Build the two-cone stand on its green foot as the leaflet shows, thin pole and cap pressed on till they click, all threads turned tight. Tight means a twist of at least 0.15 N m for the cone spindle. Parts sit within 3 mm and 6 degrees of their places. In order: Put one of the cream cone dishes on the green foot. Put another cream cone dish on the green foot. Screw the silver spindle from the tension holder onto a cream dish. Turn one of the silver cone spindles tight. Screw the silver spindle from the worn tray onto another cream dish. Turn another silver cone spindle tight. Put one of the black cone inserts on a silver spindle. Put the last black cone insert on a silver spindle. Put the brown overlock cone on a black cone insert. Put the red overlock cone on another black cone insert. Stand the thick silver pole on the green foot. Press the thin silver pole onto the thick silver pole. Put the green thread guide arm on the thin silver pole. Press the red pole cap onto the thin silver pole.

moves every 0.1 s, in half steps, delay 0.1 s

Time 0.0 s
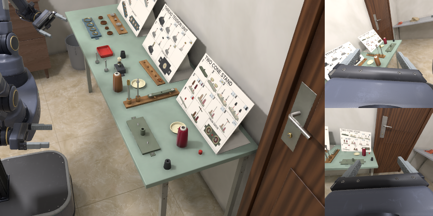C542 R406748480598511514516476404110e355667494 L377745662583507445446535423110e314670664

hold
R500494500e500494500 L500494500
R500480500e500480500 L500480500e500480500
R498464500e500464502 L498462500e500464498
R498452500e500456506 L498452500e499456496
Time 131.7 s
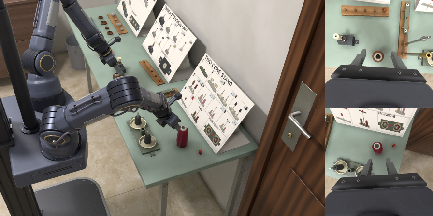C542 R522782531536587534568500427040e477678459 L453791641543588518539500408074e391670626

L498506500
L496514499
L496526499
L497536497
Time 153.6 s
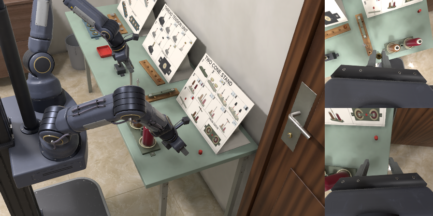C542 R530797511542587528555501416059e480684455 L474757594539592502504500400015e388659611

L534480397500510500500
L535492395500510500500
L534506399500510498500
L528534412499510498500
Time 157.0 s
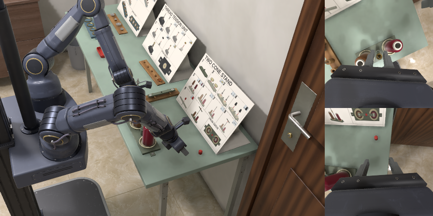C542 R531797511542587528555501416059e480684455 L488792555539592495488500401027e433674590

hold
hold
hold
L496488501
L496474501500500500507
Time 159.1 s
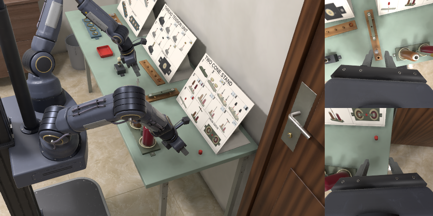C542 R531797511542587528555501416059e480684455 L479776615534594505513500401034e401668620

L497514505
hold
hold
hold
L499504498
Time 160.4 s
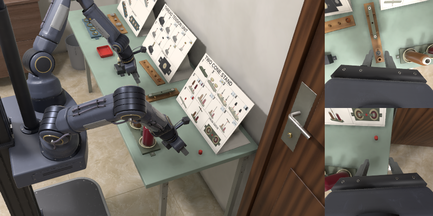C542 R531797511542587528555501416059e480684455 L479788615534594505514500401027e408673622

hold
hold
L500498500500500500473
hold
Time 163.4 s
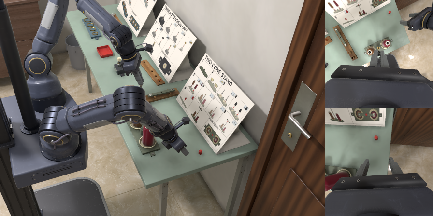C542 R531797511542587528555501416059e480684455 L485745556533594496487500401007e408661603

hold
hold
L498498501
hold
L498498501
L498498501
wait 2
L500502498500500498500
L505508497
L507516496498500500500
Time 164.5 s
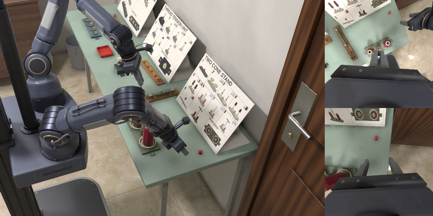C542 R531797511542587528555501416059e480684455 L486745556534594496487500401007e408661603

L507520498498500500500
L502518499
L499516498
L498518500
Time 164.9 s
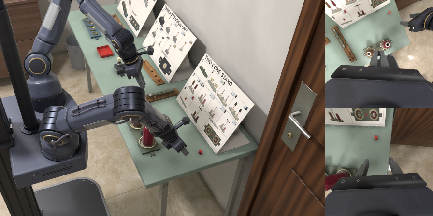C542 R531797511542587528555501416059e480684455 L487749556534594495488500401007e411662603

L498524501
L498526501
L498524500
L498514500
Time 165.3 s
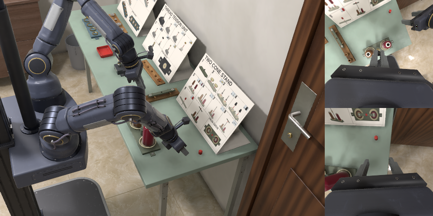C542 R531797511542587528555501416059e480684455 L487754556534594495487500401007e413663603

L498508501
hold
hold
L496504501
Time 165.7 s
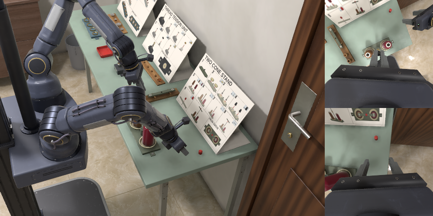C542 R531797511542587528555501416059e480684455 L487757556534594495487500401007e414664603

L498510501
L498514501
L496516501
L496516501
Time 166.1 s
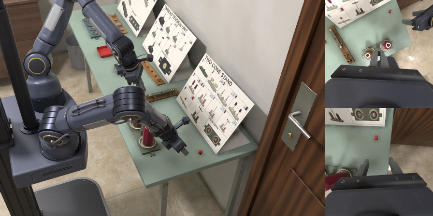C542 R530797511542587528555501416059e480684455 L488757555535593495487500401007e415664603

hold
L495510503
L495504503
L496498501
L496490501
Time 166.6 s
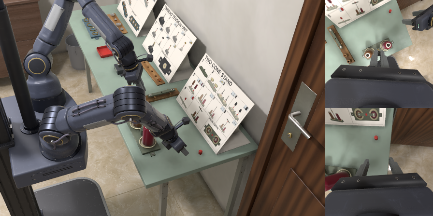C542 R531797511542587528555501416059e481684455 L488757556535594495487500401007e414664603

L496484501
L498484501
L498490500
hold
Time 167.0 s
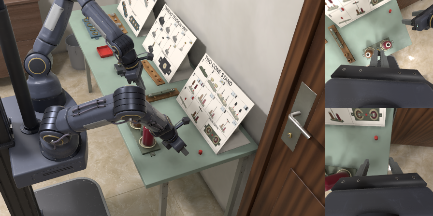C542 R531797511542587528555501416059e480684455 L487755556534594495487500401007e413664603

hold
hold
L496502501
L498508501
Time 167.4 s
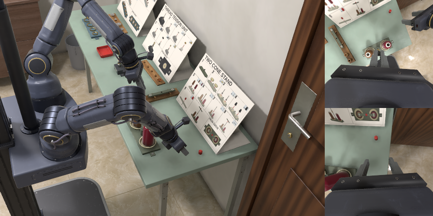C542 R531797511542587528555501416059e480684455 L487755556534594495487500401007e413663603

L498510501
L498510500500500500511
hold
hold
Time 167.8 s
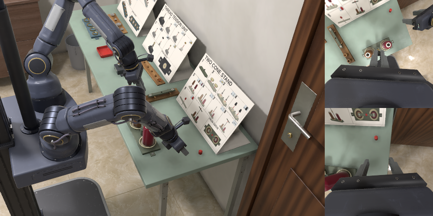C542 R531797511542587528555501416059e480684455 L488757555534594495487500401007e415664603

hold
hold
hold
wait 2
L498486501
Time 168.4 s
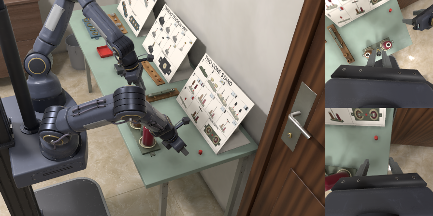C542 R531797511542587528555501416059e480684455 L487757555534594495488500401018e415664603

L499472506500498498522
L503460521501492496500
L509460539501488496500
L515484562500484494500
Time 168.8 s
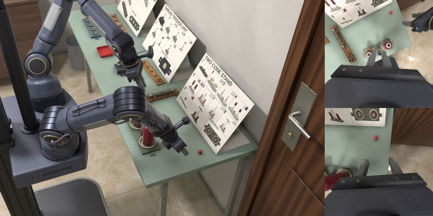C542 R531797511542587528555501416059e480684455 L488752558536593497490500400020e411663603

L521516582502480492500
L523544588501480494500
L523560588501484494500
L524566586501484494500
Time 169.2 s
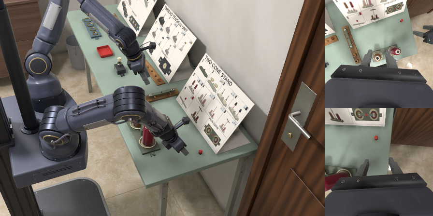C542 R531797511542587528555501416059e480684455 L493754573540592502503501400040e409663606

L522566584501486494500
L522568586502486492500
L521568588502484492500
L524568586501484494500e536532513
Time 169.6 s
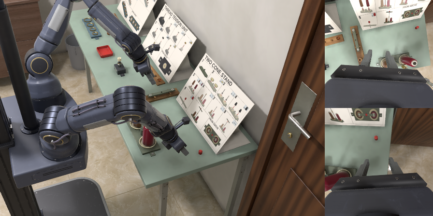C542 R531797511542587528555501416059e480684455 L499769591543590507514501401040e415669611

L522566584500486494500e538536514
L522566584500486494500e537542516
L522566584501484494500e539548516
L521572582501484494500
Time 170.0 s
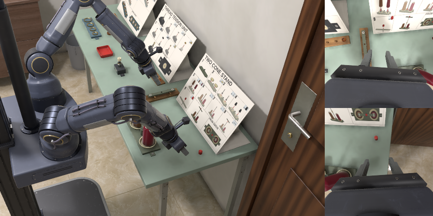C542 R531797511542587528555501416059e480684455 L504784610545588512525500403040e423677614

L520574575502484492500
L516576560501486494500
L512572542501488494500
L506558526501492496500
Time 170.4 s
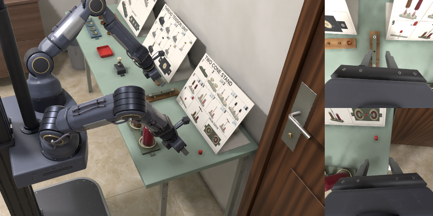C542 R531797511542587528555501416059e480684455 L509800626547586518536500407040e432688616

L503538511500496498500
L501516504
hold
L498498500
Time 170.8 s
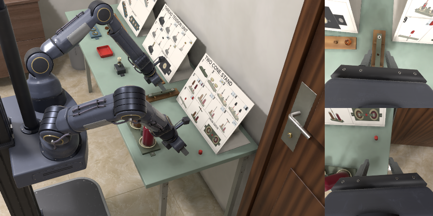C542 R531797511542587528555501416059e480684455 L510810629547586520540499408040e438694613

hold
hold
L496504499
L494512499
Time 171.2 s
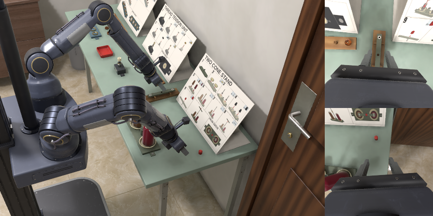C542 R531797511542587528555501416059e480684455 L510810630548586520540499408040e438694613

L494524499502498500500
L496532499
L496536499
L496532501500500498493
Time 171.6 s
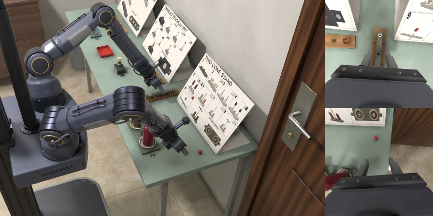C542 R531797511542587528555501416059e480684455 L510814629547586521541500409040e440698613

L496520501
L496512501500500500500
L498504500
hold
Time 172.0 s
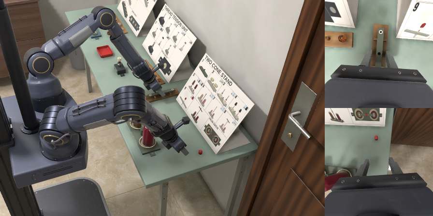C542 R531797511542587528555501416059e480684455 L510820630547585521541500409040e440703617

hold
L498498500500500500476
hold
hold
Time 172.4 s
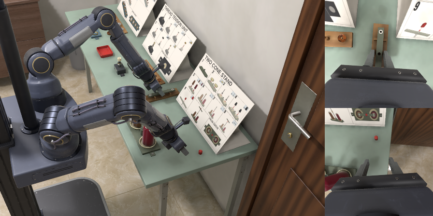C542 R531797511542587528555501416059e480684455 L510820630547586521541500409019e440703616

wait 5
L497498497
hold
hold
hold
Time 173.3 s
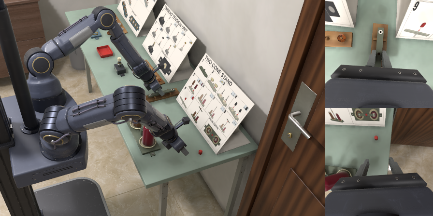C542 R531797511542587528555501416059e480684455 L510820629547586521541500409017e440703616

L497486497500502500500
L495470495500508500500
L494448484500516498500
L488434472500524500500
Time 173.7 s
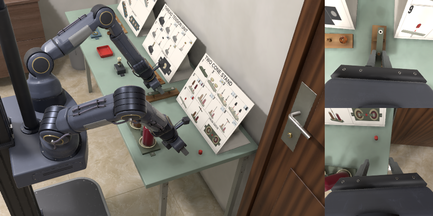C542 R531797511542587528555501416059e480684455 L509816629548586519537500407017e440700615

L484424459500532500500
L481422446500538500500
L474430440500538500500
L473430435500540500500
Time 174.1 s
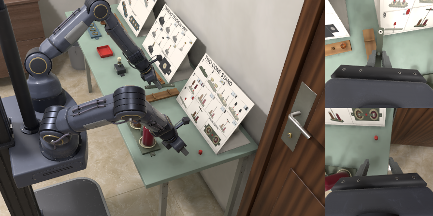C542 R531797511542587528555501416059e480684455 L506800619552585507513501401017e437685605

L471432433500540502500
L472432431500538502500
L472432431500538500500
L471432433500538500500
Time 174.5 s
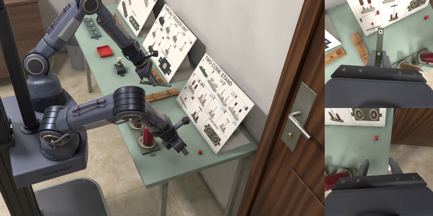C542 R531797511542587528555501416059e480684455 L501785605551586493485501401017e430671594

L470430431500540500500
L472430431500540502500
L472428431500540502500
L471432433500538502500
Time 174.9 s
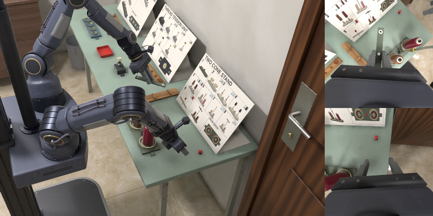C542 R531797511542587528555501416059e480684455 L494770590547586478456501410017e419661587

L470432433500538500500
L470432433500538500500
L471434435500538500500
L472436437500540500500
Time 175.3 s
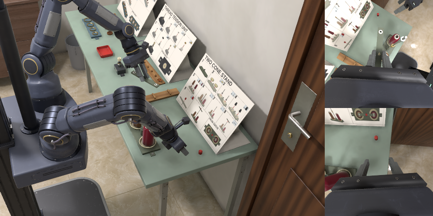C542 R531797511542587528555501416059e480684455 L488756576539586466433501426017e408655582

L472446439498540500500
L473458444498538501500
L476480455500536502500
L482500467500532500500
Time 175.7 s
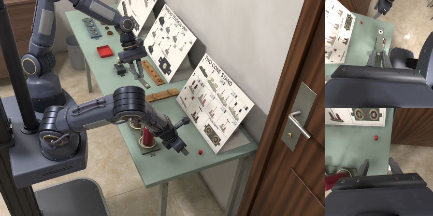C542 R531797511542587528555501416059e480684455 L482745564527586456415500448017e401652581

L488512481498522500500
L492514490500512500500
L495510497
hold
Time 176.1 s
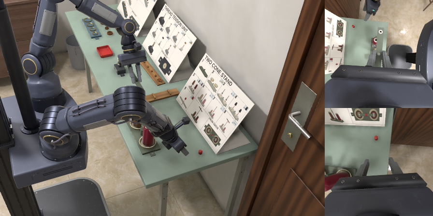C542 R531797511542587528555501416059e480684455 L480748560520586453408500461017e404653581

L498498500498500500500
hold
hold
L505502497
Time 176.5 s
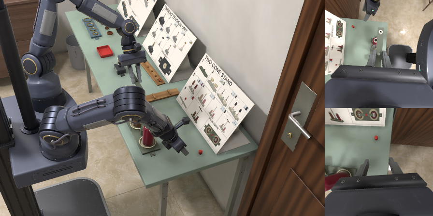C542 R531797511542587528555501416059e480684455 L480748559520586452408500461017e404653581

L513506491
L523510483500500498500
L526512480
L521514483
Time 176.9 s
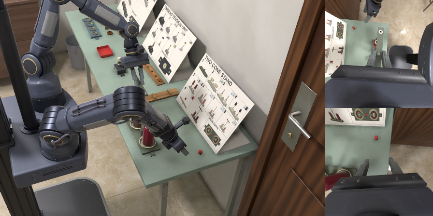C542 R531797511542587528555501416059e480684455 L484750557521586453408500461017e407654580

L513516491
L505518497
L500518500
L498520501
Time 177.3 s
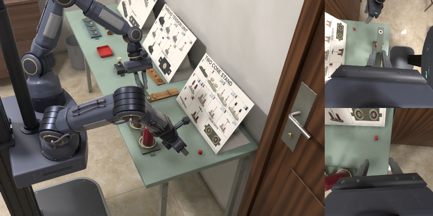C542 R531797511542587528555501416059e480684455 L487754555521586453408501461017e412656579

L496522501
L496518499
L498510500
hold
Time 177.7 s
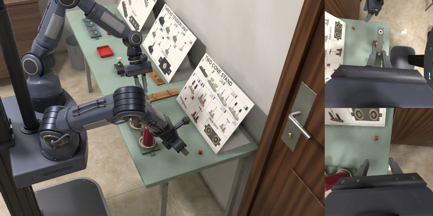C542 R531797511542587528555501416059e480684455 L487758555521586453408501461017e414657579

hold
hold
hold
L498498501500500500512
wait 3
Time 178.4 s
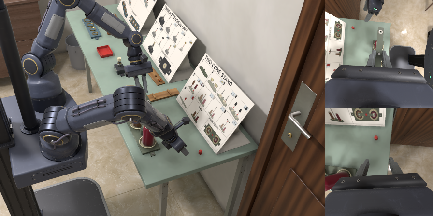C542 R531797511542587528555501416059e480684455 L487758555521586453408501461024e415657579

hold
hold
R508500510500502500483 L498486501
R522504520498504501500 L495472503500498500500
R543512535498508501500 L493452513500492500500
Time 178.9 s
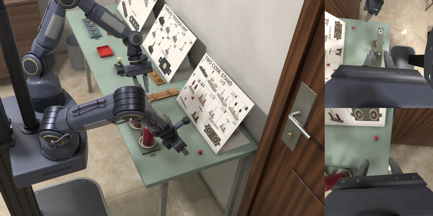C542 R531797512542587528554501416059e481684456 L487757555521586453408501461029e414657579

R560518550497512503500 L487442528500486500500
R568528558497514505500 L477454552500478500500
R568534556497514503500 L469482575500474500500
R558544548497514503500 L464508588500474500500
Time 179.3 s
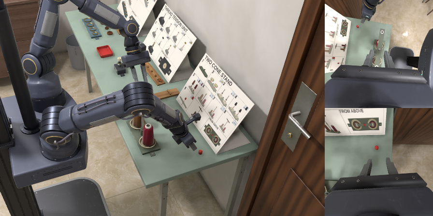C542 R544802521541588523547501412042e488691468 L485747561525586455413501451029e405653581

R545550536497512503500 L460528593500476500500
R528546521500508502500 L457540596500476500500
R512530509500504500500 L459544591500478500500
R502514500 L460544587500478500500
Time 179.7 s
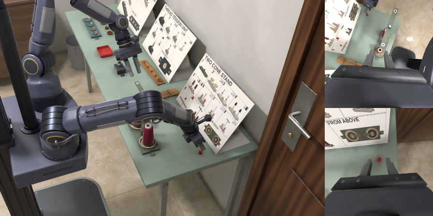C542 R554812530540590518540501408042e495705475 L477752581534585460423500436029e399652588

L463540583502480500500
L474528562502486500500
R498498500 L482520539500492500500
L489510518500496500500
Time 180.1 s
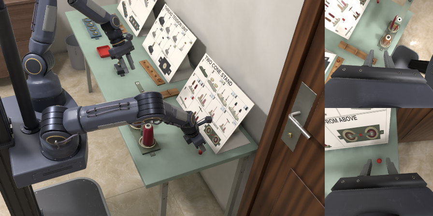C542 R554814530540590517539500408042e495706476 L470761598539585466433501426029e398654594

hold
hold
hold
R498504500
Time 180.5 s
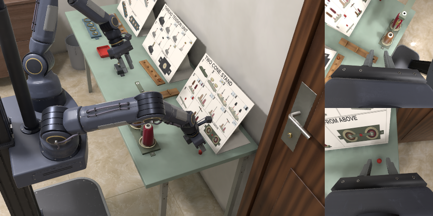C542 R555814530540590517539500408042e495706476 L469762600539585466434500425029e399654595

R500510500
R500520500
R500530500
R500532500
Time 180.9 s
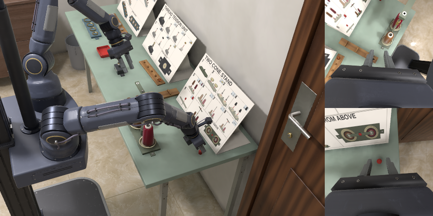C542 R555817530540590517539500408042e496708477 L469762600539586466434500425029e399654595

R498528500500500498493
R498518500
R498510500
hold
